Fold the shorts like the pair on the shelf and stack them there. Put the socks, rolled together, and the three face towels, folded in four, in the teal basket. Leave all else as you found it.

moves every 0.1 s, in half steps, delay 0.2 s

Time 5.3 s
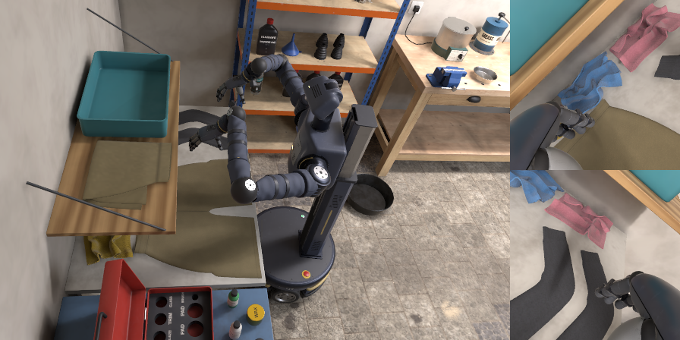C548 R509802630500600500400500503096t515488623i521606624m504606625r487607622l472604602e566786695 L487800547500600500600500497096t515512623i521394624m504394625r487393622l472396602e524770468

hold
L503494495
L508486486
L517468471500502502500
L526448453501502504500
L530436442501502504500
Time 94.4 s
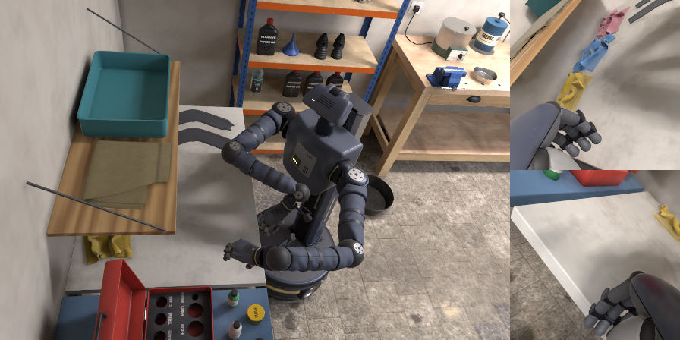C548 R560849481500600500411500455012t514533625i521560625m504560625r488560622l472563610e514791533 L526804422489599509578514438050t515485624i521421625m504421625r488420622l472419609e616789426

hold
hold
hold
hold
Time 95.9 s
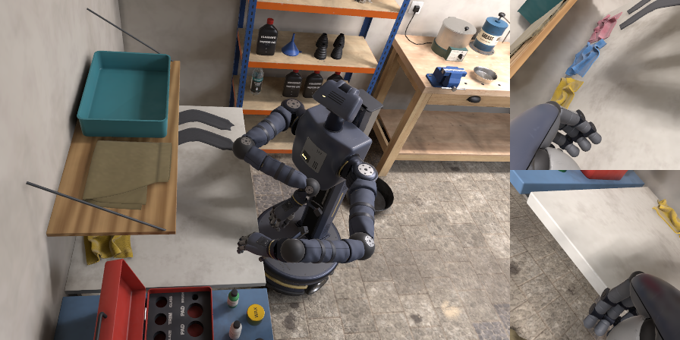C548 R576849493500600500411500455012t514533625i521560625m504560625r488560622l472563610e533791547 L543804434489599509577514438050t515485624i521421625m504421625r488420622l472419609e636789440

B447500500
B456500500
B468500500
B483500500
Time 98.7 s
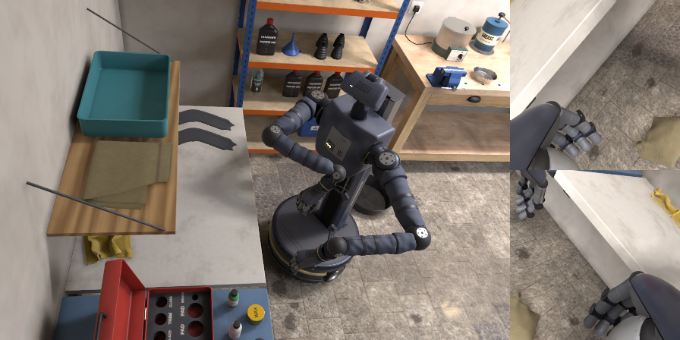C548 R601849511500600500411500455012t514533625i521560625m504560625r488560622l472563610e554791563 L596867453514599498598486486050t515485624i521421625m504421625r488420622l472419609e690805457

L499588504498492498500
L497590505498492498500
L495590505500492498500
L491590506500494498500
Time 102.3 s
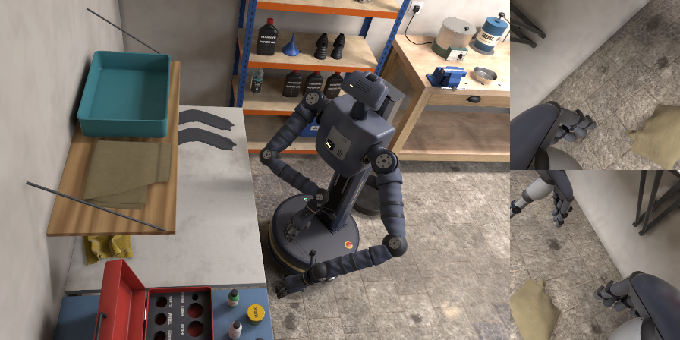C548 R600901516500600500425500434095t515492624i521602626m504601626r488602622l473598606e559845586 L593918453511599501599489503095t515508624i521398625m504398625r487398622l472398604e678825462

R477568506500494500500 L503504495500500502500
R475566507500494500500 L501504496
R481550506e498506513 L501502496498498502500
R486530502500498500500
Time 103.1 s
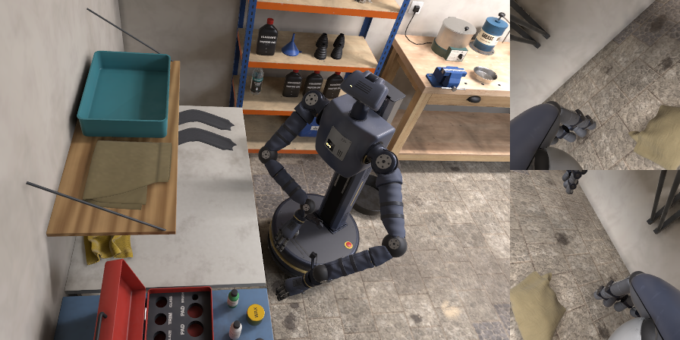C548 R593922517500600500429500430095t515492624i521602626m504601626r488602622l472598606e559848591 L593919452509600500600491503095t515508624i521398625m504398625r487398622l472398604e679826462

L500500500
R500504500 L500504500
R500510500e498510500 L500510500e497506496
R500518502e496518501 L500518500e497514496
R500524502e496526501 L500524500e500524498
R498532500e498532502 L500532500e500532500
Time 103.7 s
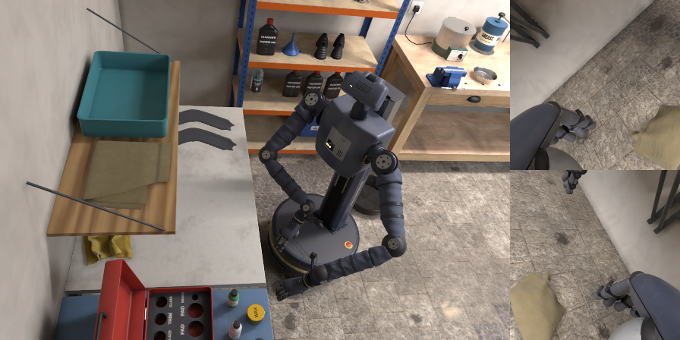C548 R593924517500600500429500430095t515492624i521602626m504601626r488602622l472598606e559850591 L593921452509600500600491503095t515508624i521398626m504398625r487398622l472398604e678828462

R498540500e500540502 L500540500e500540500
R500546500e500544502 L500546500e498546502
R500552500e502546502 L500552500e496548503
R502548500e502544502 L500548500e498546502
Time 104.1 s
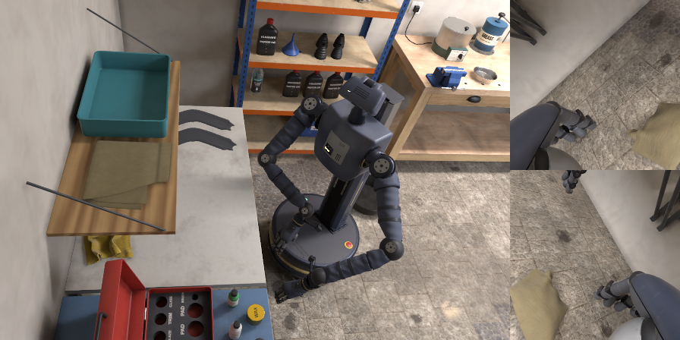C548 R593931518500600500429500430095t515492624i521602626m504601626r488602622l472598606e559858592 L593929452509600500600491503095t515508624i521398625m504398625r487398622l472398604e678836462

R500544500e500542502 L500544500e498544500
R500542500e500542500 L500542500e500542500
R500542500e498542500 L500540500e500542500
R500542500e498542500 L500540500e500542500
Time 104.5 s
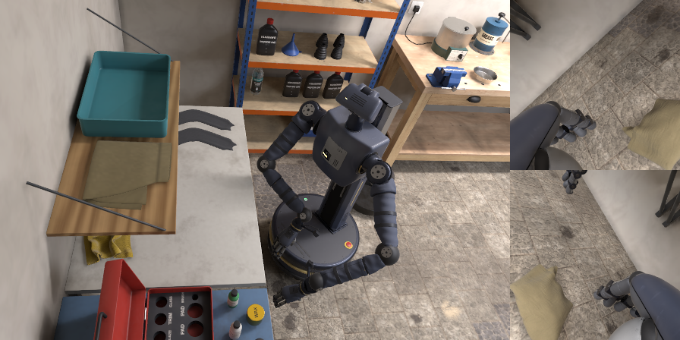C548 R593942517500600500429500430095t515492624i521602626m504601626r488602622l472598606e559868592 L593939452509600500600491503095t515508624i521398626m504398625r487398622l472398604e678845462

R500542500e498542500 L500542500e500542500
R500544500e500544502 L500544500e500544500
R500540500e498542502 L500542500e500542500
R500542500e498542502 L500542500e500542500
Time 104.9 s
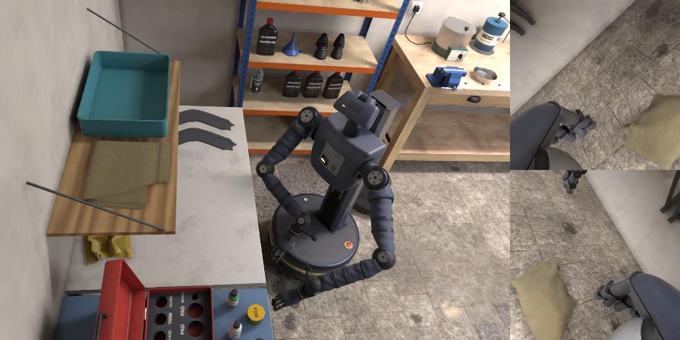C548 R593951517500600500429500430095t515492624i521602626m504601626r488602622l472598606e559877592 L593948452509600500600491503095t515508624i521398626m504398625r487398622l472398604e678855462

R500542500e498542500 L500540500e500542500
R500544500e500542500 L500544500e500544500
R500540500e498542500 L500542500e500542500
R500544500e498544502 L500544502e500544500
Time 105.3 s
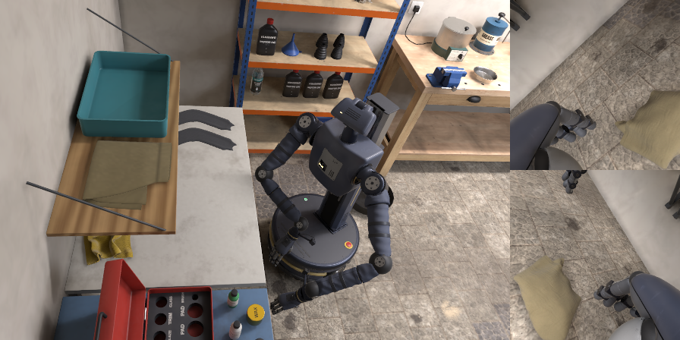C548 R593960517500600500429500430095t515492624i521602626m504601626r488602622l472598606e559886592 L593958452509600500600491503095t515508624i521398625m504398625r487398622l472398604e678864462

R500542500e498544500 L500542500e502544500
R500544500e498544500 L500544500e500544500
R500544500e500544502 L500544500e500544500
R500542500e500542502 L500542500e500542500
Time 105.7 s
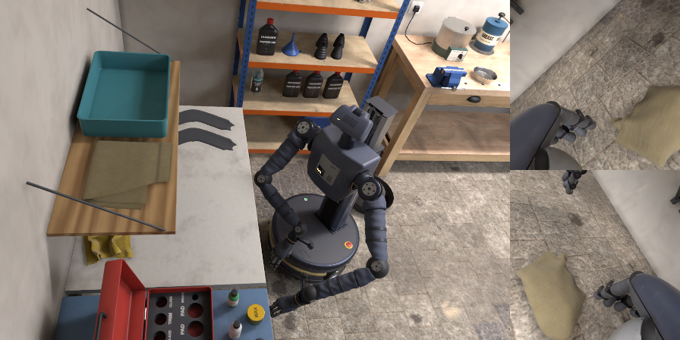C548 R593969517500600500429500430095t515492624i521602626m504601626r488602622l472598606e559896592 L593967452509600500600491503095t515508624i521398626m504398625r487398622l472398604e678873462

R500542500e500540500 L500542500e500542500
R500540500e498540500 L500540500e500542500
R500542500e498542500 L500540500e500542500
R500542500e498542502 L500540500e502542500
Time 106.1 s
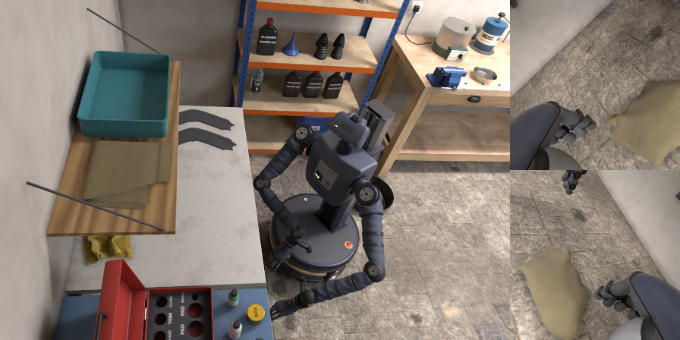C548 R593979517500600500429500430095t515492624i521602626m504601626r488602622l472598606e559905592 L593976452509600500600491503095t515508624i521398626m504398625r487398622l472398604e678883462

R500542502e498542502 L500542500e500542500
R500542502e498542502 L500544500e500542500
R500544500e500542500 L500542500e500542500
R500542500e500542500 L500542500e500542500
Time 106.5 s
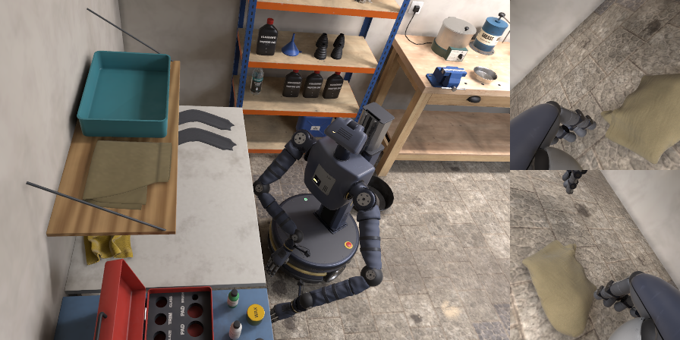C548 R593988517500600500429500430095t515492624i521602626m504601626r488602622l472598606e559914592 L593985452509600500600491503095t515508624i521398626m504398625r487398622l472398604e678892462

R500540500e498540500 L500540500e502542500
R500540500e498542500 L500542500e500542500
R500542500e500542502 L500542500e500542500
R500540500e500542502 L500540500e500540500
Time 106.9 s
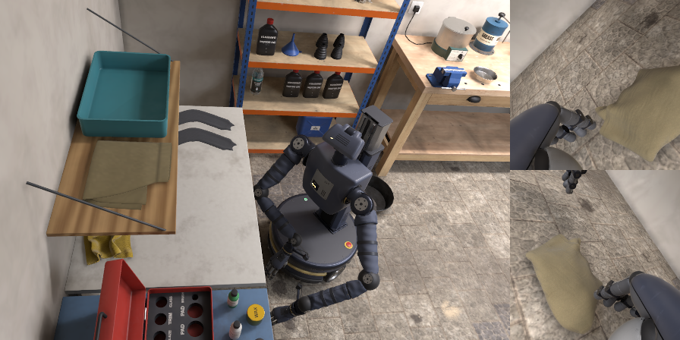C548 R593997517500600500429500430095t515492624i521602626m504601626r488602622l472598606e559923592 L593994452509600500600491503095t515508624i521398626m504398625r487398622l472398604e678901462

R500534500e496538501 L500534502e502538500
R500528500e494534499 L500526500e506532497
R500520500e496524499 L500518500e504522497
R500510500e498512500 L500510500e502512500
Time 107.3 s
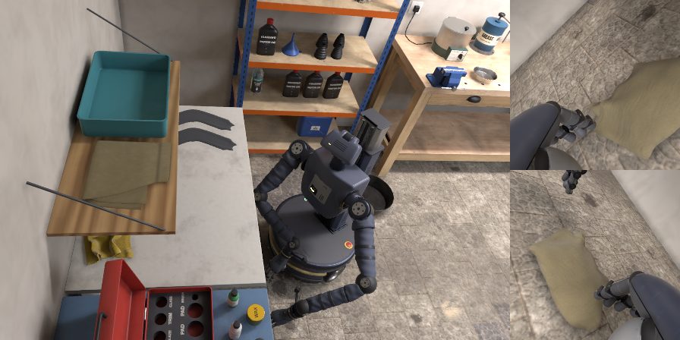C548 R593999517500600500429500430095t515492624i521602626m504601626r488602622l472598606e559931592 L593999452509600500600491503095t515508624i521398626m504398625r487398622l472398604e678909462

L500504500
R500502500
hold
hold
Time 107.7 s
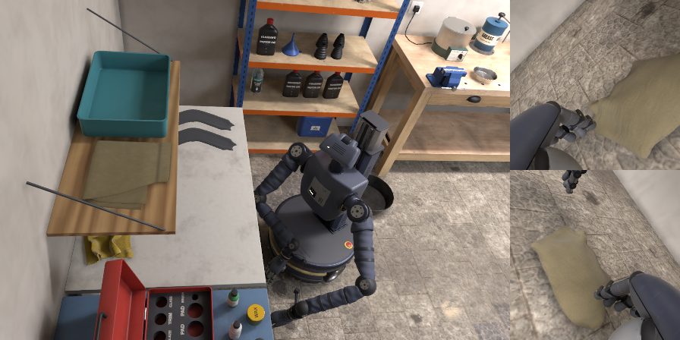C548 R593999517500600500429500430095t515492624i521602626m504601626r488602622l472598606e559933592 L593999452509600500600491503095t515508624i521398626m504398625r487398622l472398604e679910462

hold
R499492506t500507501i500497500m500495500r500494500l500494503 L495500507500500502500t500497500i500503500r500503500l500503501
R497482515500498500500t500514501i500490500m500489500r500488500l500489504 L491498516t500490502i500504501m500502500
R493466530498496500500t500513500i500489500m500489500r500488500l500493503 L481494530501498506500t500497500i500502500m500503500r500502500l500501500
R491452542498494500500t500510500i500490500m500489500r500488500l500496501 L475492539499496508500t500491502i500504501l500500501
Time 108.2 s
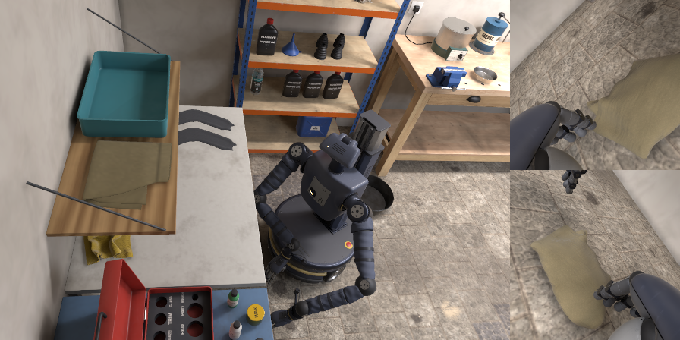C548 R593999518500600500429500430089t515495625i521599626m504599626r488599622l473594607e557932593 L593999453508600500600492503092t515506624i521400626m504398625r487400622l472400605e678911462

R490444548500494500500t500502500i500492500m500495500r500495500e455474532 L470492546499496508500t500482501i500510501m500505500
R490444548502494498500t500503500i500497500m500495500r500496500e457470530 L470492546499496508500t500499500i500499500m500501500
R490444548502494498500i500497500e459472532 L470494546499496508500t500495500i500502500m500503500
R490444548500494500500t500502500i500501500m500499500e463474533 L470494548499496508500t500514498i500494498m500498500
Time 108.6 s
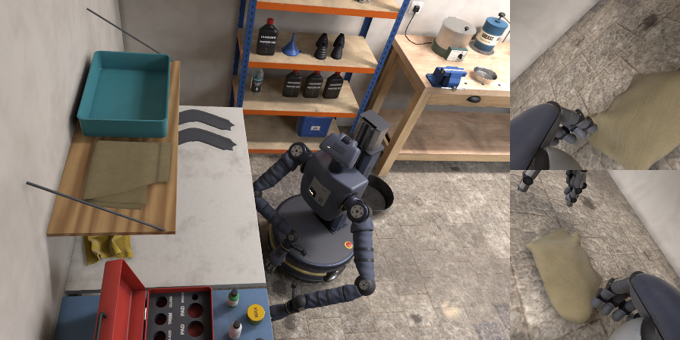C548 R591995527500600499432499427065t515507625i521586626m504587626r488587622l473587610e548928600 L587999461503600500600497506072t515492627i521408627m504403625r488401622l472401605e678913463

R490444548500494500500t500512499i500494499m500496499e466474535 L470492548499496508500
R490444548500494500500t500501500i500500499m500499500e468470534 L472492546499496508500i500496499m500498500
R490444548500494500500t501511499i500494500m500496500 L470492546499496508500
R492448546502494500500t500495500i500502500m500501500 L471492542499496508500
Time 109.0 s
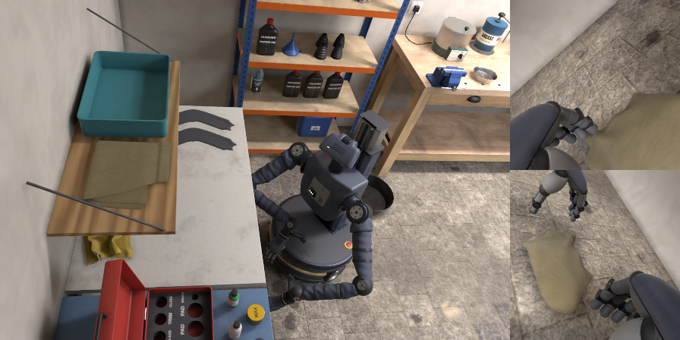C548 R589983538500600499435500424055t515513625i521583625m504583625r488585622l473587609e541922607 L580999471496600500600504509085t515503625i521403625m504402625r488401622l472401605e678919466

R492460534502496500500 L478494534499498506500
R496476521 L487498521
R497488509500498500500i500501500m500501500 L494498509500500502500
hold
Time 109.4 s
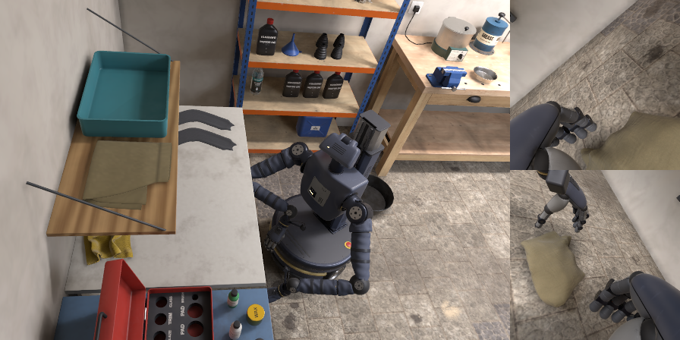C548 R587973546500600500438500422058t515511624i521584625m504584625r488585622l473587609e536917613 L575999479492600499599508511088t515505625i521401625m504402625r488401622l472401605e676924470

R500500500
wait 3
L500502500
hold
L502502502
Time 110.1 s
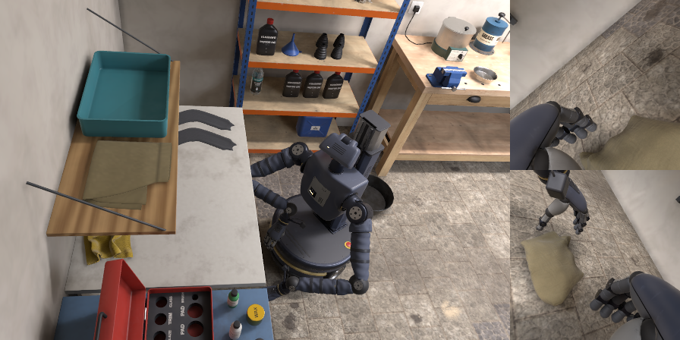C548 R587972547500600500438500421059t515510624i521584625m504584625r488585622l473587609e536917614 L574999480491600500599509511088t515505625i521402625m504402625r488401622l472401605e676924470

hold
L500500500
hold
R500504500 L500502500
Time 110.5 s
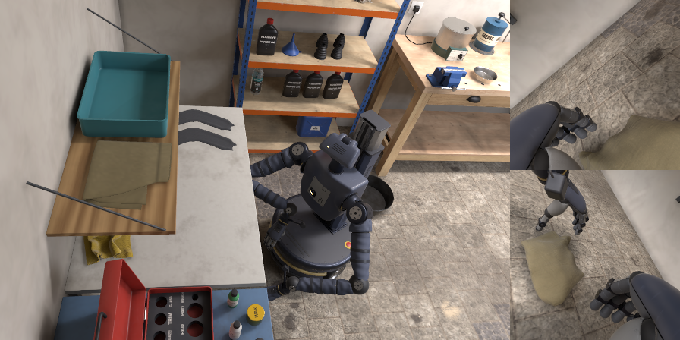C548 R587972547500600500438500421059t515510624i521584625m504584625r488585622l473587609e536917614 L574999480491600500599509511088t515505625i521402625m504402625r488401622l472401605e677925470

R500514500e499512496 L500514500e498512498
R500530500e499528496 L500530500e498528498
R500544500e500542498 L500544500e498542500
R500552500e502548502 L500552500e498548502
R500552500e502548502 L500552500e498548502
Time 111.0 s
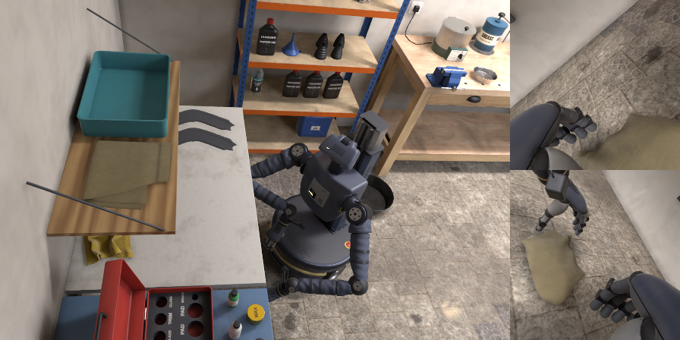C548 R587978547500600500438500421059t515510624i521584625m504584625r488585622l473587609e536922613 L574999480491600500599509511088t515505625i521402625m504402625r488401622l472401605e676930470

R500546500e502546502 L500548500e498544502
R500540500e500542500 L500540500e500540500
R498540500e500540500 L500540502e500542500
R500542500e500540500 L500540500e500542500
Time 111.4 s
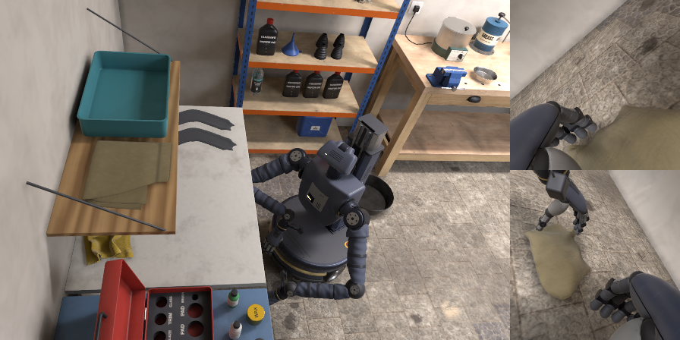C548 R587988547500600500438500421059t515510624i521584625m504584625r488585622l473587609e537932614 L574999480491600500599509511088t515505625i521402625m504402625r488401622l472401605e676940470

R500540500e500540498 L500540500e500540500
R500534500e500538498 L500534500e500538498
R500524500e497534496 L500526500e501534496
R500512500
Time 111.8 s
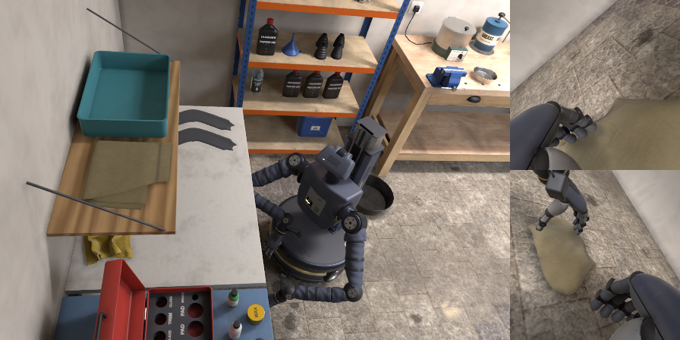C548 R587996547500600500438500421059t515510624i521584625m504584625r488585622l473587609e536941613 L574999480491600500599509511088t515505625i521402625m504402625r488401622l472401605e676948470

hold
hold
R500502502
hold
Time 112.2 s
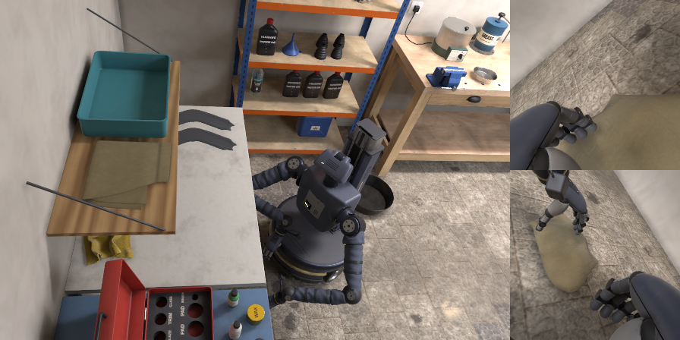C548 R587998547500600499438500421059t515510624i521584625m504584625r488585622l473587609e536943613 L574999480491600500599509511088t515505625i521402625m504402625r488401622l472401605e676950469

hold
L500506500
L500510500
L500512500
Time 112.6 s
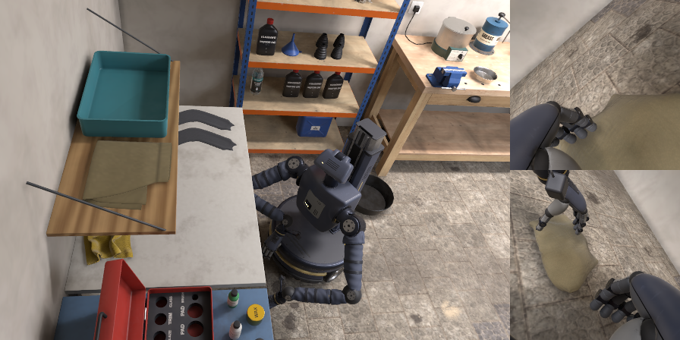C548 R587999547500600500438500421059t515510624i521584625m504584625r488585622l473587609e536943613 L574999480491600500599509511088t515505625i521402625m504402625r488401622l472401605e676951470

L500512500
L500512500
L498512500
L498512500
